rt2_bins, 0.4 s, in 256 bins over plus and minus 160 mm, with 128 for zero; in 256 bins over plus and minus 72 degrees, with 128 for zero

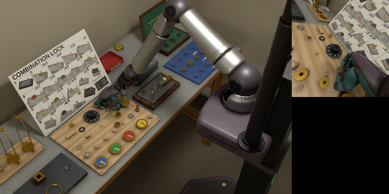R 592 142 -4, -7 12 -99, 87 50 0, 20, tips 17 22 106, 17 71 108, 6 44 74, -10 40 66, -22 39 59. Base. Camera -231 985 1272, 41 -57 -71, -81 -59 0

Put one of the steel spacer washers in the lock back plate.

0 128 128 128 128 128 128 224 128 128 128 128 124 128 128 128 128 128 128 128 128 128 128 128 128 128
